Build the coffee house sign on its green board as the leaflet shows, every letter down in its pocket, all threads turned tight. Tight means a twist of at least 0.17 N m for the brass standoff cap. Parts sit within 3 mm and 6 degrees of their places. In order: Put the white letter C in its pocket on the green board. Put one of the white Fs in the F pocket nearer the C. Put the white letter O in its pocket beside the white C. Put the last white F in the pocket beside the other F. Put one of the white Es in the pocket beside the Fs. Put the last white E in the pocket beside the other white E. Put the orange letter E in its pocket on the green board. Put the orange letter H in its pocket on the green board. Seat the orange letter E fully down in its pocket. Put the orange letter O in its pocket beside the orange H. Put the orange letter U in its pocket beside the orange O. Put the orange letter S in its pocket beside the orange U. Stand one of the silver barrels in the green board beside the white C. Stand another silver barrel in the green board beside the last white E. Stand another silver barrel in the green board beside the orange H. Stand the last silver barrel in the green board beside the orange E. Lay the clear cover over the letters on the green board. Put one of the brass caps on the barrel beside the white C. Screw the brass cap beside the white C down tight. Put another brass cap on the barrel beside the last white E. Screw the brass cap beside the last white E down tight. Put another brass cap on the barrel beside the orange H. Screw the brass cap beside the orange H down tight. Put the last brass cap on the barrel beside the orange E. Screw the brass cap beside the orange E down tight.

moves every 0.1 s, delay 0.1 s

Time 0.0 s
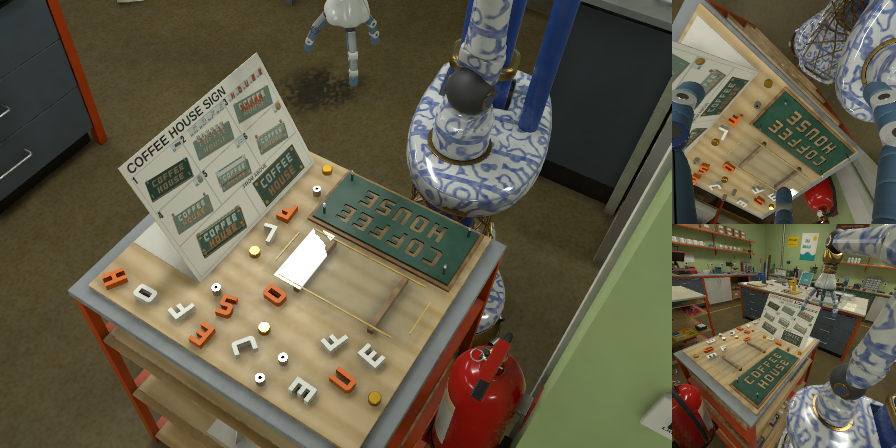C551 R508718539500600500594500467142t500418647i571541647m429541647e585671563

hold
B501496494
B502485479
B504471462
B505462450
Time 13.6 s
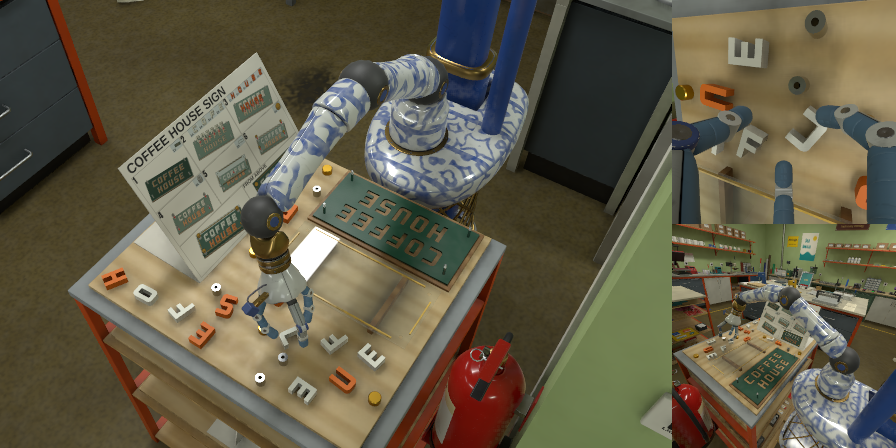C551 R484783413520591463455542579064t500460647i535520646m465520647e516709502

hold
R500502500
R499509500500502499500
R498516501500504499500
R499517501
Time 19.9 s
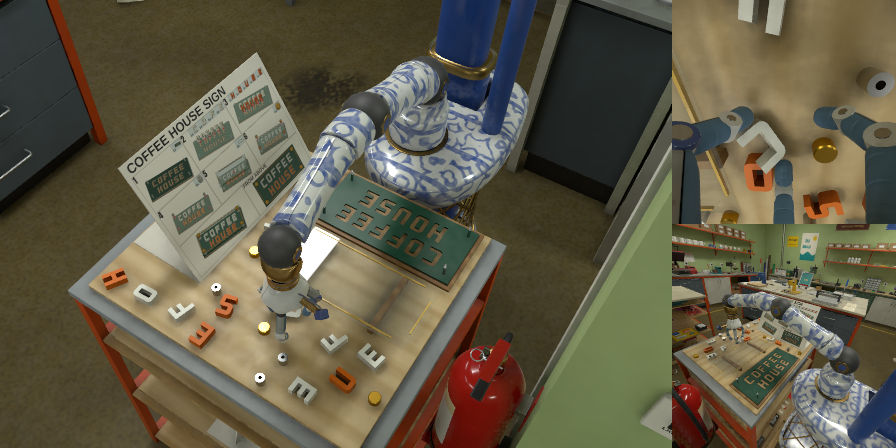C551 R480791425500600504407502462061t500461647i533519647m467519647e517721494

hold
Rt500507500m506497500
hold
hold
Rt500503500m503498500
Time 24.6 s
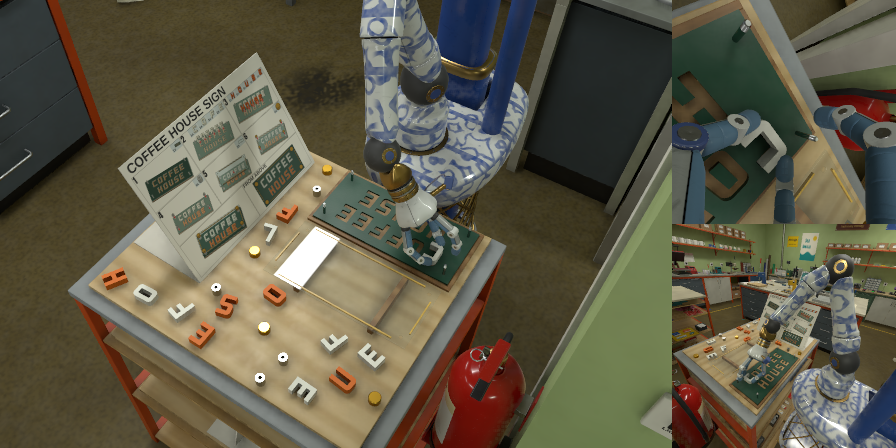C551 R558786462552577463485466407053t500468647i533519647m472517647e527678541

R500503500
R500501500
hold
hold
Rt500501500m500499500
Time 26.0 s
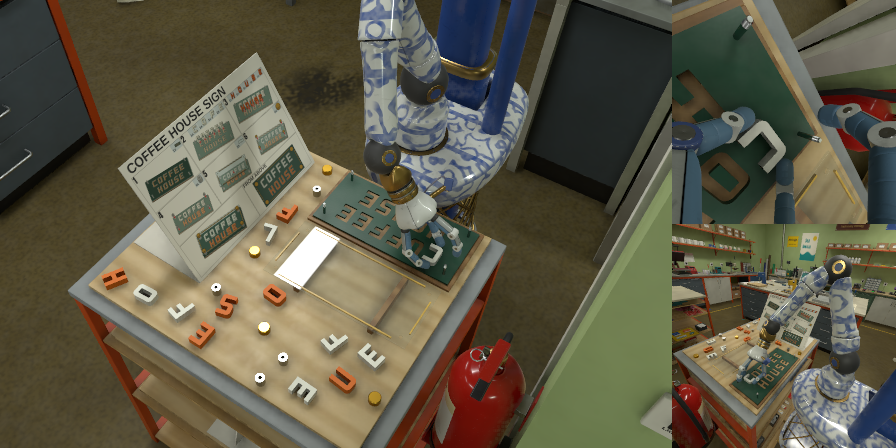C551 R558787462552577463485466407063t500462647i536521647m467520647e526678540

hold
R500499500
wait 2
R500499500m500499500
hold
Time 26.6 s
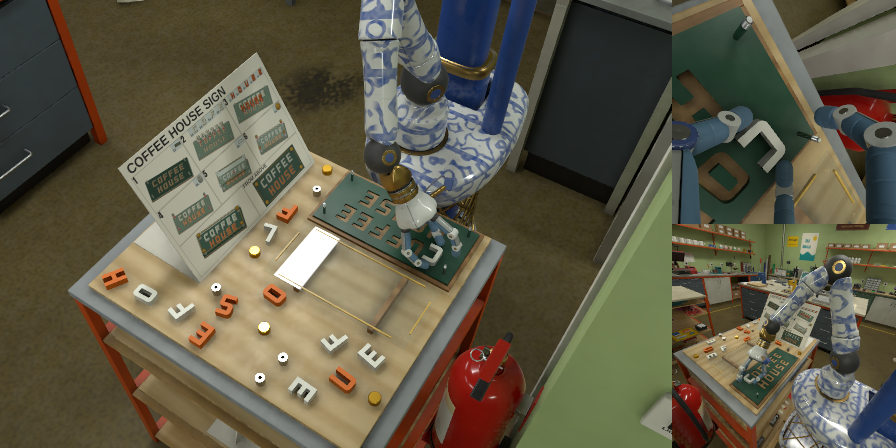C551 R558786462552577463485466407063t500460646i534519647m466520647e526678540

R500496500
R500490500
R500487500
R500487500
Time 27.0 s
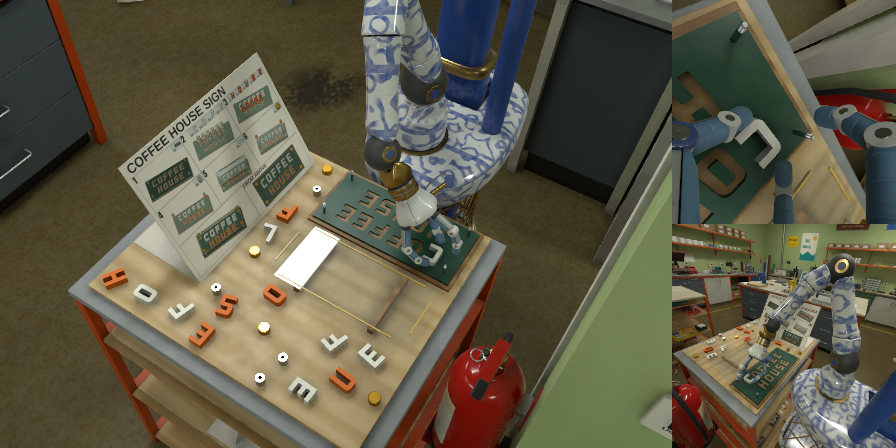C551 R558783462552577463485466407063t500460646i534519647m465520647e528677542

R500490500
hold
hold
hold
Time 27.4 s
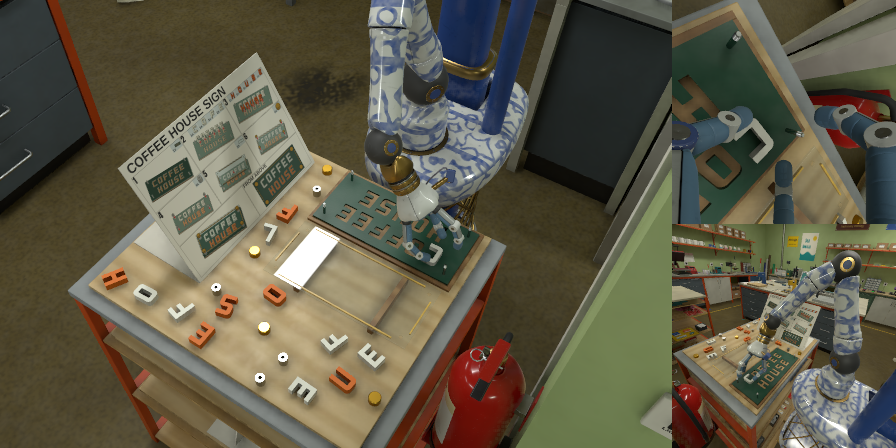C551 R559780462552577463486466407063t500460646i534519647m465520647e532675544

R492494498500498503500t500504501i496498500m505497500
R483489496500496507500
R471491493500493513500t500504500i496498500m505497500
R460495491499490518500t500504499i496498499m505498499
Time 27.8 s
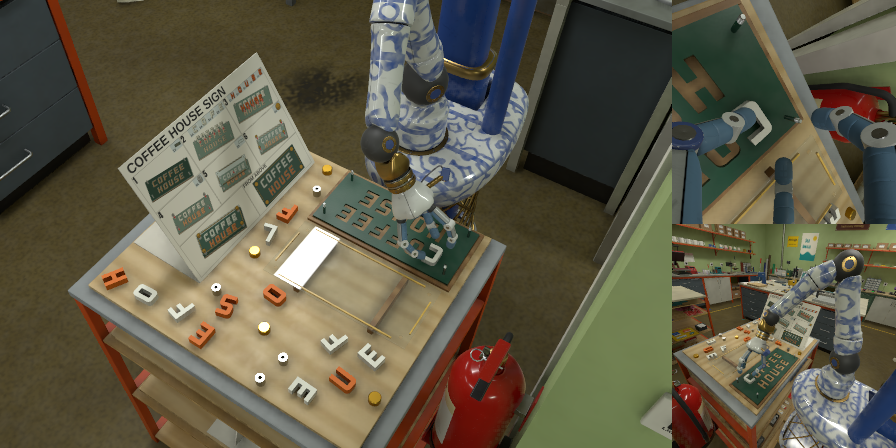C551 R553777461548581466492465407055t500464647i531518647m469517647e534675544

R452498489500488521500t500511497i487492496m514493495
R448498488501487523500t500503500i497498500m504498499
R447499488502486524500t500499501i502501501m497502501
R446499488503486524500
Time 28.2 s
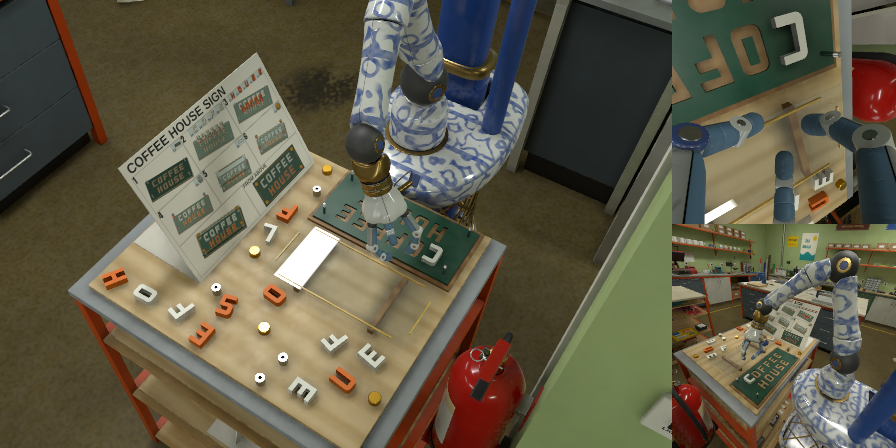C551 R532777456526593472521467408039t500470646i523513645m478513645e533676541

R444499487504486523500
R443499487505485522500
R442500487506485522500m499500500
R441500487507486522500
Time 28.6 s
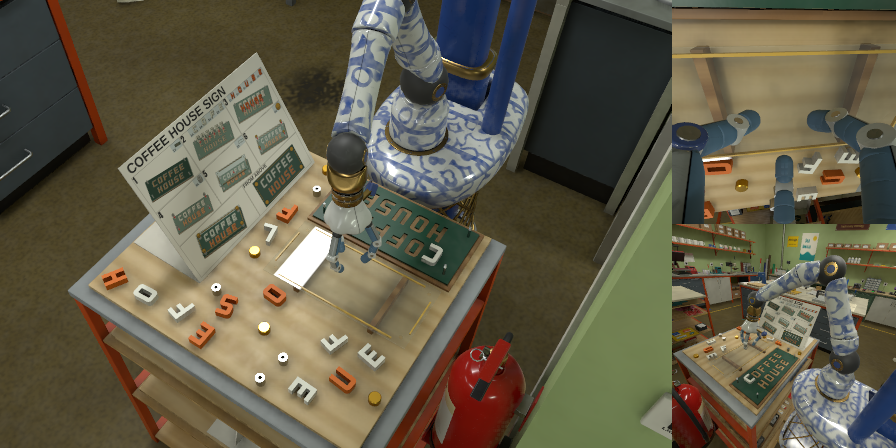C551 R506777451500598481549484414049t500468647i528516646m472516647e529679534

R441500486508486521500
R440501486509486521500
R440501486510486520500
R440501486511486520500
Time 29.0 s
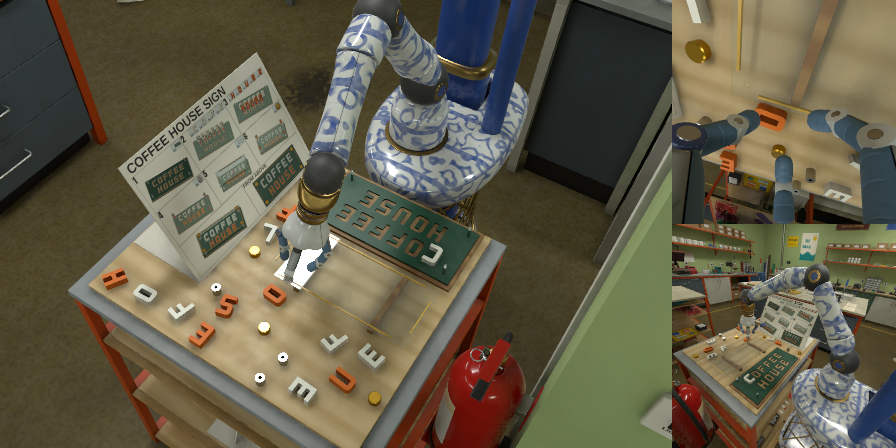C551 R480777445474596491567511427049t500467647i528516646m472516647e523686524

R441501487511486520500
R440501487512486519500
R440501486514487519500
R440502486515488519500
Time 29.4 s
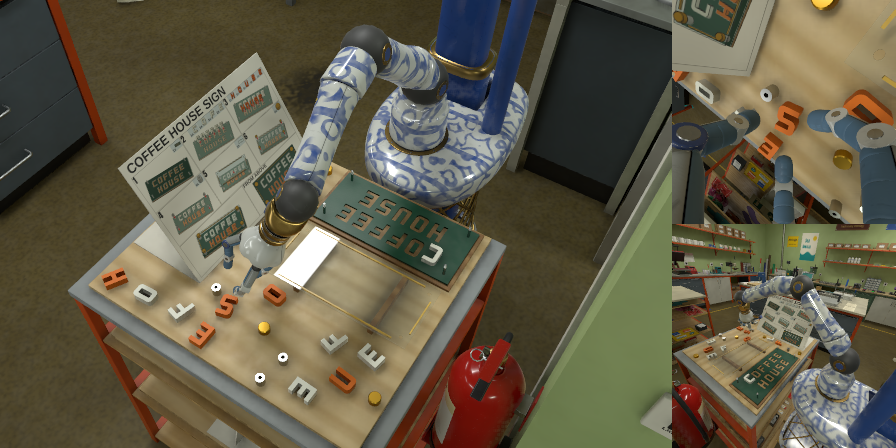C551 R453776440450587500573542446049t500467647i528516646m472516647e517697513

R441503486515488518500
R441502487516488518500
R447503489517488519500
R453503492517489518500
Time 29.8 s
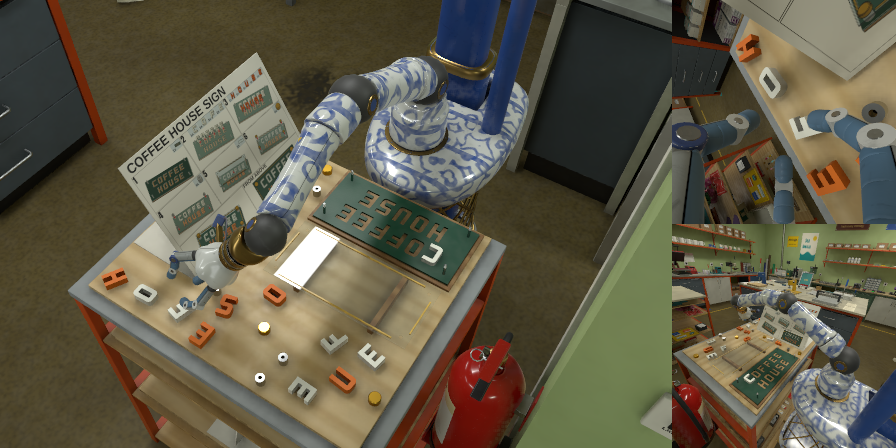C551 R427777434429570508566570472049t500467647i528516646m472516647e511716500

R457504501514492514500
R459508509510496510500
R471513510
R486517505501499502500
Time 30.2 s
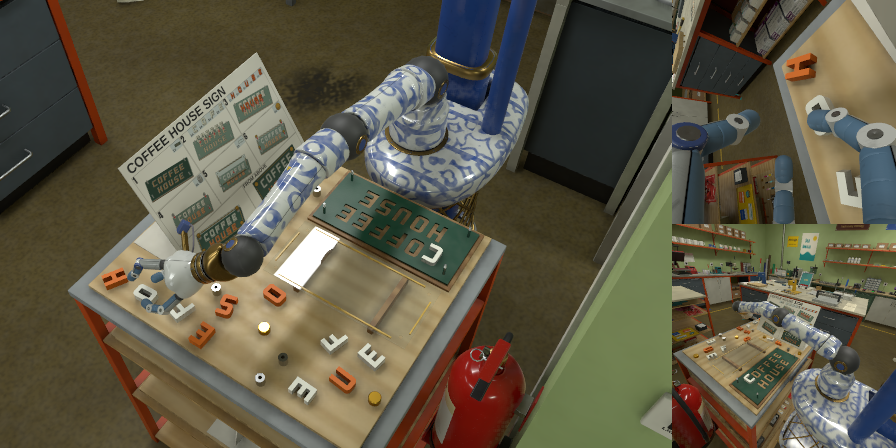C551 R409778436418555513555583492049t500467647i528516646m472516647e507735495

R495512502
R498505501500499501500
hold
hold
